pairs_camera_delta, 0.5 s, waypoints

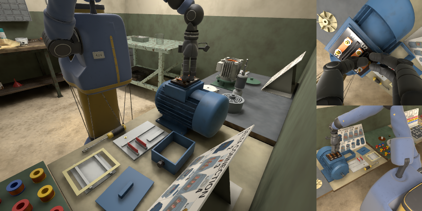R 134 -128 749, -2 86 50, -1 50 -86, 1, tips 0 -14 160, 15 9 160, -15 11 162. Camera 534, 2 -86 -51

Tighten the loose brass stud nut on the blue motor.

position x=+0 y=+1 z=+0 rotation rx=+0.0 ry=+8.6 rz=+5.1 grip=-1 thumb thumb_x=+0 thumb_y=+6 thumb_z=-4 index index_x=+0 index_y=-2 index_z=-3 middle middle_x=+0 middle_y=-4 middle_z=-4
